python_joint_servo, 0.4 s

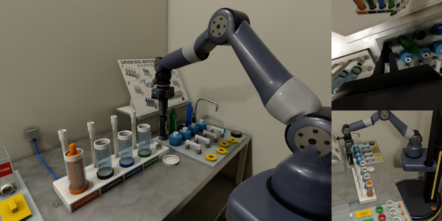R joints -8 52 54 0 74 -9, 639 83 141, 0 0 -100, 29 -96 0, 15. Torso joints 453. Base. Camera -82 498 418, 82 -49 -31, -51 -86 1
arm.servo_j([-0.142, 0.915, 0.944, -0.002, 1.285, -0.156])
arm.gripper.move(0.015)
torso.move(0.453)
base.move(0.000, 0.000, 0.000)

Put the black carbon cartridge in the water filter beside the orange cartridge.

arm.servo_j([-0.149, 0.834, 0.845, -0.002, 1.463, -0.149])
arm.gripper.move(0.000)
